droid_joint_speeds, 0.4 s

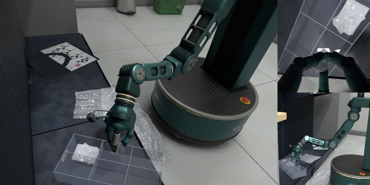R joints -17 26 79 33 -60 135, 588 222 268, 20 17 -97, -54 -80 -25, 0, tips 0 -7 155, 5 3 152, -11 6 154. Torso joints 100. Camera 727 564 815, -39 -66 -64, -90 42 11

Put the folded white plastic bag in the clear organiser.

[0.00, 0.01, -0.35, 0.11, 0.28, -0.16, 0.64, 0.000, 0.000, 0.000, 0.000, 0.000, 0.000, 0.000, 0.000, 0.000, 0.000]
